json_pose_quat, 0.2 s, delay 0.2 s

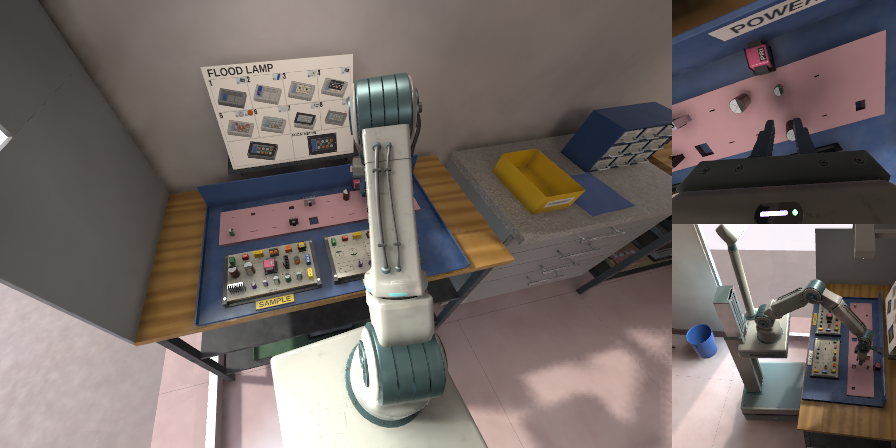R 600 -182 889, -1 0 -100, -31 -95 0, 26. Base. Head -18 51. Camera -4 127 1530, 60 -19 -78, -31 -95 0
{"arm": {"position": [0.600, -0.182, 0.889], "rotation": [0.001, 0.988, -0.156, -0.005], "gripper": 0.026}, "base": [0.000, 0.000, 0.000], "head": [-0.312, 0.890]}

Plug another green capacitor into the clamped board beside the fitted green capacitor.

{"arm": {"position": [0.640, -0.192, 0.875], "rotation": [-0.002, 0.999, -0.042, -0.004]}, "head": [-0.310, 0.890]}
